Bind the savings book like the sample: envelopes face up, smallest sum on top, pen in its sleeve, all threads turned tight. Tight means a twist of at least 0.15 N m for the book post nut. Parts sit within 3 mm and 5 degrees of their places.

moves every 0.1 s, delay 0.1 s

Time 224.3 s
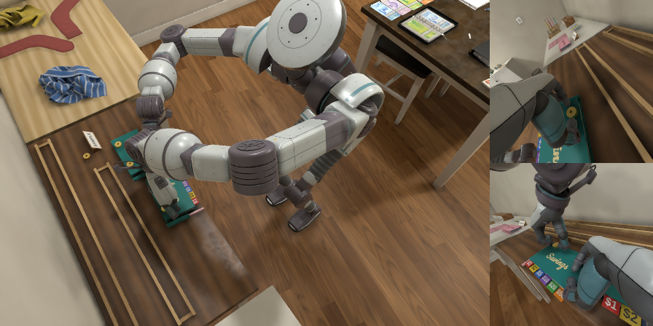C556 R428797439552577462443498418006t527540632i527577634m509554591e422773595 L433795404500600499428501570018t524469633i525414635m508446592e504692381

hold
hold
L500502499t500498500i500502500
L500503497t500495500i501505500
hold
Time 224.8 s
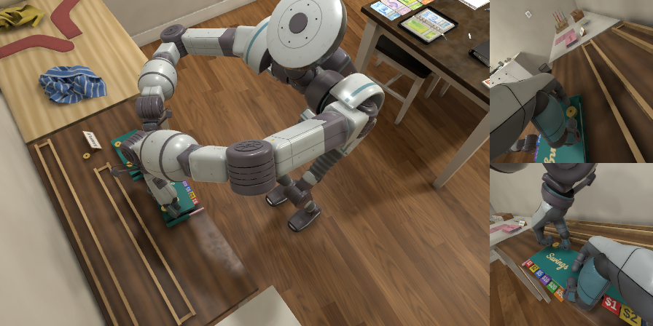C556 R428797439552577462443498418006t527540632i527577634m509554591e422773595 L433796404501600499427501568017t524468633i525416635m508446592e503693381

L499502499500499500500i501505500
L499501500t500503500i500505500
Li500505500
Li500505500
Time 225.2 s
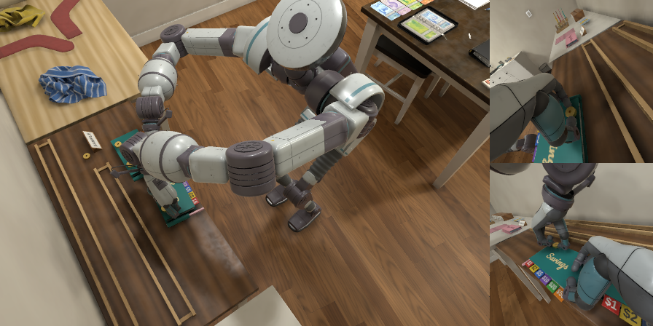C556 R428797439552577462443498418006t527540632i527577634m509554591e422773595 L433796403501600499426501568012t524466633i526422635m508446592e503693381

L499501500501502500500t500498499i500501499
L499501500500512500500t500491498i501506497m501500498e504494499
L500501499500525500500t501485495i502512493m501500496
L501500498500540500500t502482493i503517491e518498482
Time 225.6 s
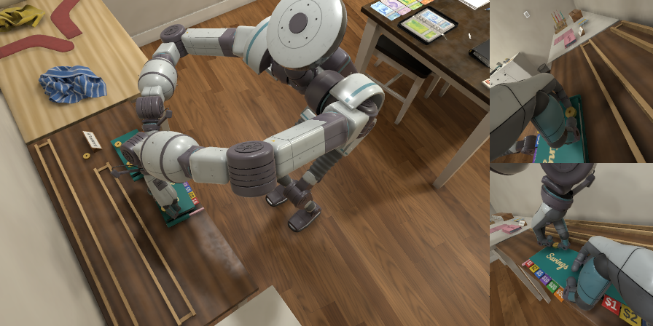C556 R428797439552577462443498418006t527540632i527577634m509554591e421773595 L433796403500600499434501575009t524464632i526424635m509445591e505691381

L501500497500552500500t502484493m500500496
L501500497500559500500t502482492i504518491m500500496e537500465
L501499498500561501500m500500496e544503461
L500500497500560501500t502483493m500500496
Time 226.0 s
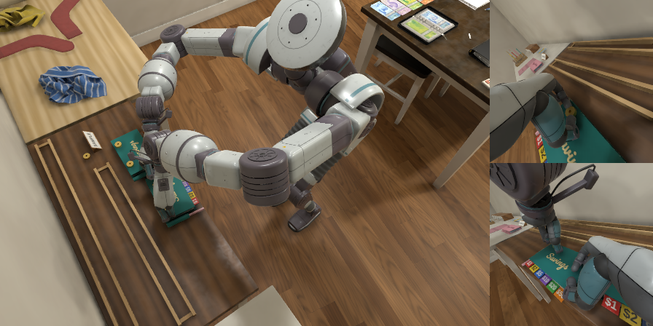C556 R428797439552577462443498418006t527540632i526577634m509554591e422773595 L433796402501600499499501600006t524462632i530424635m509445586e518692369

L500500497501560501500m500500496e554500463
L499499498501561501500e557499466
L500499499501560501500t504484493m500500497e556502469
L499500499501554501500
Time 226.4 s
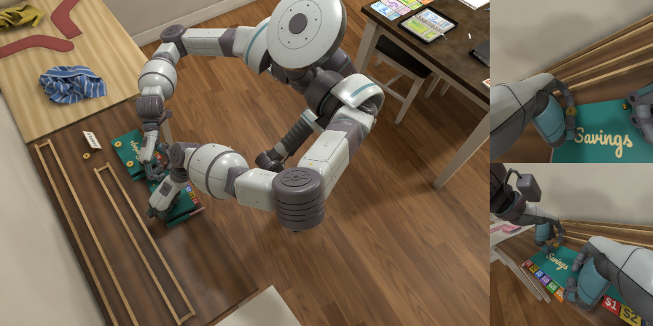C556 R428797439552577462443498418006t527540632i527577634m509554591e421773595 L433796401500600499573501568005t522461632i534425635m509445581e539692356

L499500499501548501500t505484492i496518490m500499498e538503482
L498500499502542501500
L498499499502535501500e517494496
L497500498502528501500
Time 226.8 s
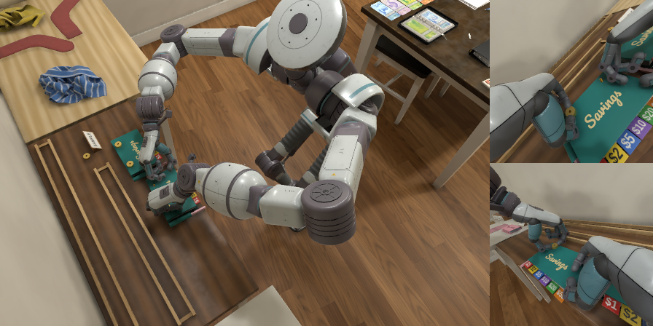C556 R428797439552577462443498418006t527540632i527577634m509554591e421773595 L433796401500600499599500511007t525462632i527425635m509444579e549691352

L497499498501524500500
L497500498501523500500e503502498
L497499498501523500500e508521489
L497500498501524500500e511544481
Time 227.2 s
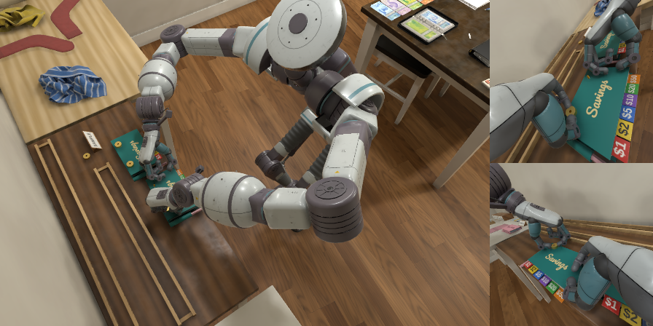C556 R428797439552577462443498418006t527540632i527578634m509554591e421773595 L432796401499600499597501476007t526462632i527425635m509444579e551692351

L497500498501525500500e509557480
Re501502500 L497500498501525500500e507559483
L497499498501525500500
L498499499501528500500
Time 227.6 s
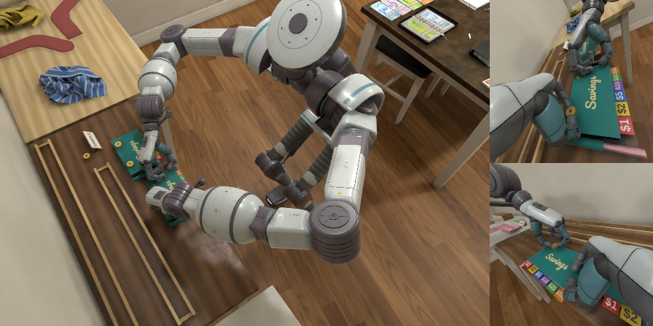C556 R428797439552577462443498418006t527540632i527578634m509554591e422773595 L432796401499600500583501445007t527462632i527425635m509444579e553713345

L498499499501533500500
L497500499501538499500e477533505
L497500499500543499500
L497499500500550499500e457521517
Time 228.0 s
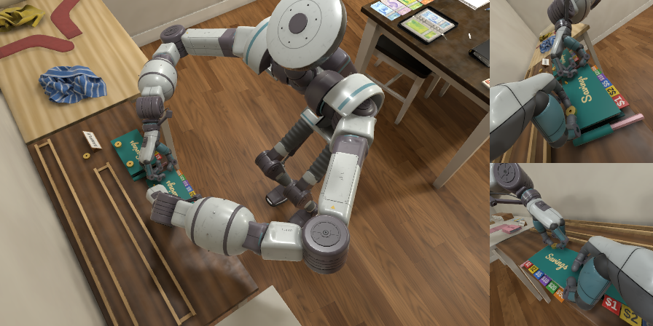C556 R428796439552577462443498418006t527540632i527578634m509554591e422773595 L431796401499600500549501413007t527462632i527424635m509444579e545726346

L498500501500553498500
L498499501500551498500e449508526
L498499501500545498500
L498499500500537499500e462498523
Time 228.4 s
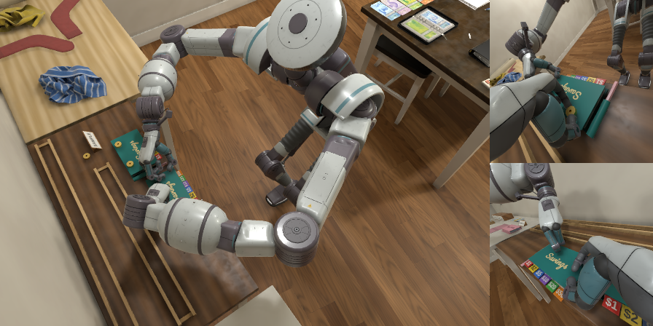C556 R428797439552577462443498418005t527540632i527578634m509554591e421773595 L431796402499600501483501402007t527462632i527424635m509444579e527731354

L499500500499530498500
L500499499499524499500e478494515
L500499499499518499500e483492512
L499499499
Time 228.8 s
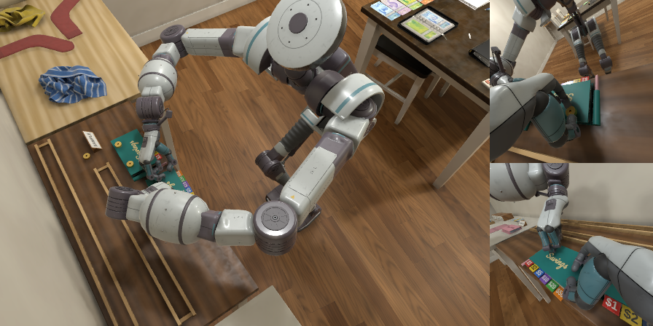C556 R428797439552577462443498418005t527540632i527578634m509554591e422773595 L431796403499600501446501416007t527462632i527424635m509444579e518729360

hold
L500500498500500499500t500483493
hold
L499499499500501499500
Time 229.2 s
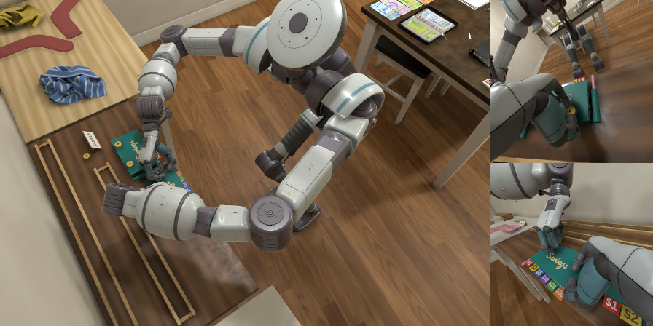C556 R428797439552577462443498418005t527540632i526578634m509554591e422773595 L431796403500600501442501419007t526462632i527424635m509444579e517729361

L499499499500508500500
L500500500500517500500e488496509
L500500500500524500500
L500500500500525499500
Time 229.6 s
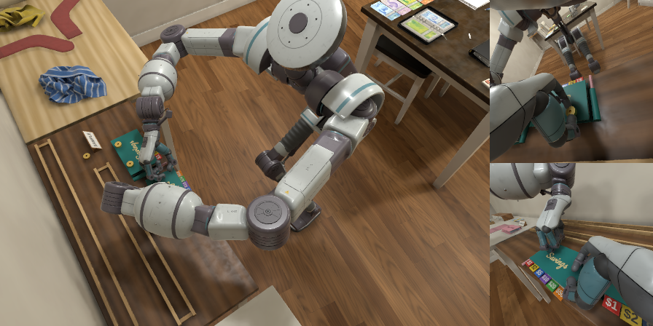C556 R428797439552577462443498418005t527540632i526578634m509554591e421773595 L431796403500600501431501428007t527462633i526424635m509444579e513728363

L500500500499518499500
hold
hold
L500500499500510500500e495491505
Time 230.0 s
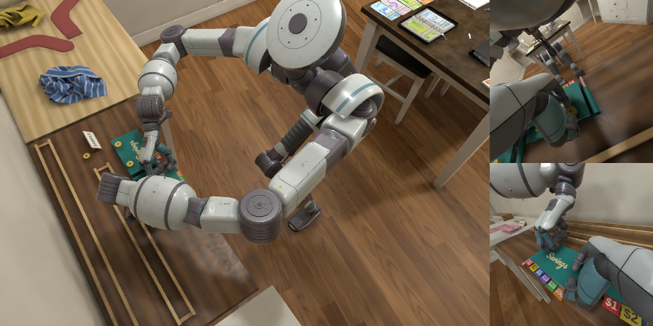C556 R428797439552577462443498418005t527540632i526578634m509554591e421773595 L431796403501600500418501443007t526462633i527424635m509444579e510728366

L500500500500520500500e490479511
L500500500500525500500t499483492
L501500500500524499500e489483512
L501501499500516499500
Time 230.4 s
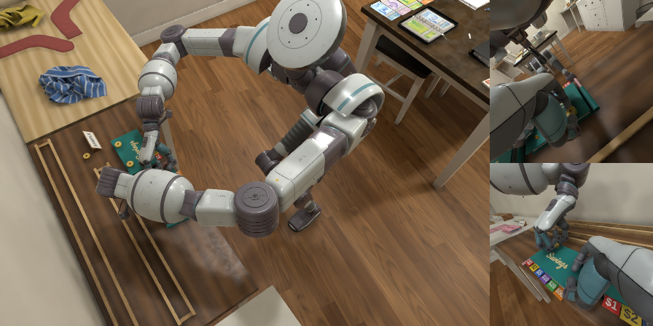C556 R428797439552577462443498418005t527540632i526578634m509554591e422773595 L431796403501600501405501469007t528462633i526424635m509444579e506722370

hold
hold
hold
Rt497497501i499501501 L500499499t498491496i502510495
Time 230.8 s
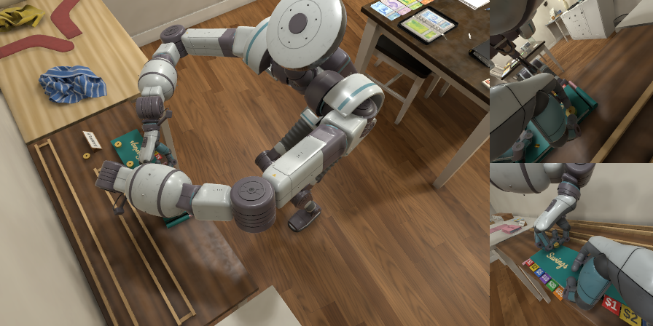C556 R428796439552577462443498418006t527540632i526578634m509554591e422773595 L431796403501600500403501474008t528462633i526424635m509444579e505721370

Rt497494501i499504501m500500501 Lt500501500i500501500
Rt497491502i499508501 Li500499500
Rt498491501i499509501m500500501 L500499500
R500502500t497490502i499509502 Lt500500499i500500499
R501497500t496491502i498507502 L499499500t500501499i500500499
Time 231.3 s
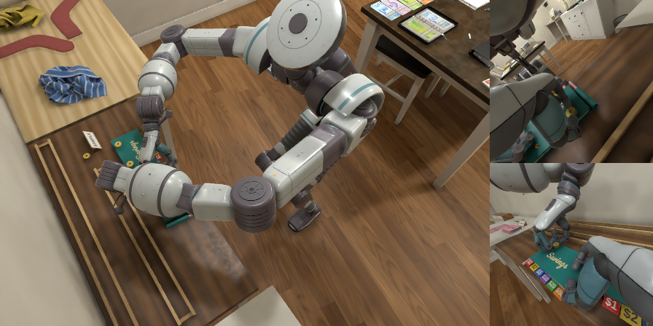C556 R428796439552577463443499418015t527534632i526584634m509554592e421773595 L432796403501600500403501475011t528464633i526422636m509444579e506720370

R501489500t496492502i499506502 L499494500t499505500i499496499m500500501e500494501
R501484499501499502500t497495501i499504501 L500489500t497508502i499491499m500501506e502491500
R502483499506499509500t500501500i500499500 L502482500499498501500t497505501m500500507e504488498
R504487499513500518500t501503500i500497500 L503479500499493501500t497500500i499496500m500500507e508488495
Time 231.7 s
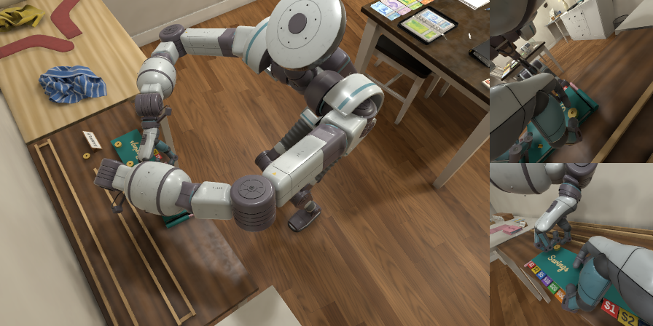C556 R428792439549580465444499417025t523526634i525590636m509554592e420771593 L432792403501600500403501474021t526471634i525414635m509445584e506718370

R505488498519500526500 L507481498500479501500m500500507e516490487
R503488498522499531500 L512489496501464501500i500501501m500501506e528497476
R495488499521496531500 L515496494501455501500e537501469
R483490502518491528500 L516498494501453500500i500501500m500500502e544501467
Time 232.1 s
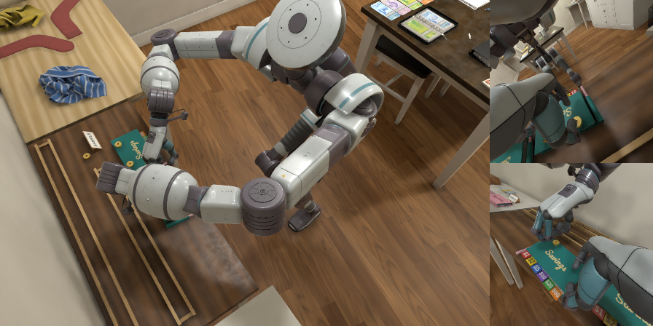C556 R427788440514598488446498416021t524529634i525587636m509554592e412767578 L435786402499600499422499437019t524469633i525414635m509446592e516715363

R466494508511484518500 L516498496501453500500e547498468
R452498513505478508500 L515498497502453500500e550498469
R443500516502476502500 L513498498503453499500e553498471
R441500516500475500500 L512500497504453497500e550499475
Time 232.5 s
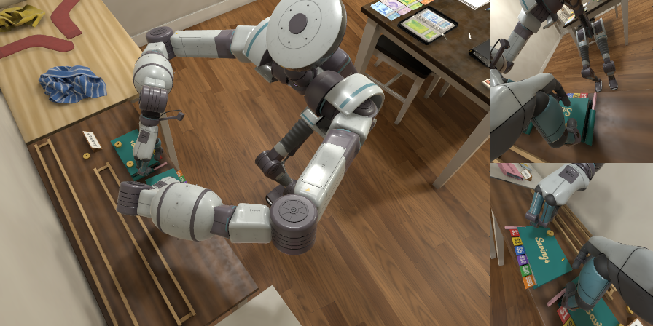C556 R409786444498600499470499405021t524529634i525587636m509554592e411761580 L441785401501600499476499403018t524469633i525415635m509445592e535713352

R441500515500475500500 L511501497506454495500e550500478
R441500515500474500500 L510502497508455493500e548500481
R442500515500474500500 L508503499511455491500e543499485
R442501515500474500500 L506505499513456490500e540500487
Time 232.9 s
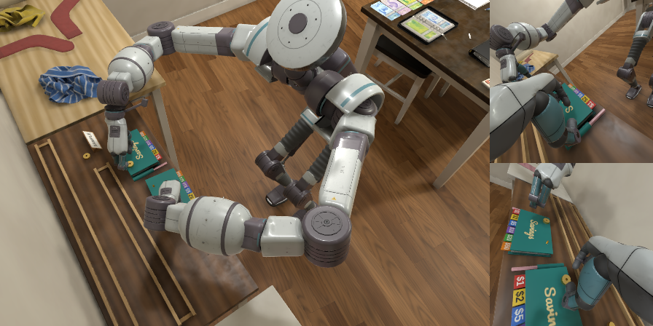C556 R386787450499600499505499400021t524529634i525587636m509554592e411759581 L446786401508599511538507408018t524469633i525415635m509445592e553712345

R442499514500475501500 L504504499515457489500e539501489
R443502514501475501500 L505507500516457488500e539513489
R442500514501475501500 L504507501517458487500e539512490
R444502513502475501500 L504509501518459487500e536510492
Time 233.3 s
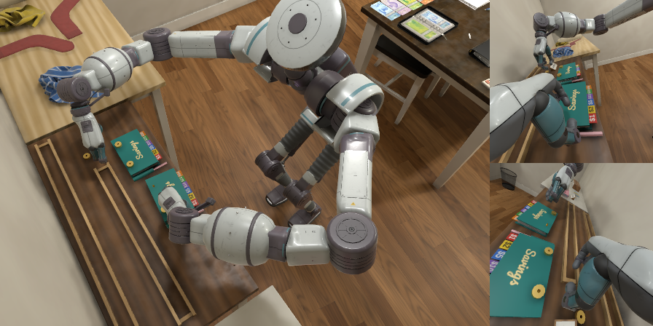C556 R363787455500600498539498408021t524529634i525587636m509554592e407759569 L447788402511592537584512447018t524469633i525415635m509445592e568715341

R452509511501480501500 L504506501518460488500e532500495
R464520509502486501500 L505508502517461488500e527491498
R477524507502493501500 L505506502514468491500e520488500
R488521504 L504504502510476493500e515491500
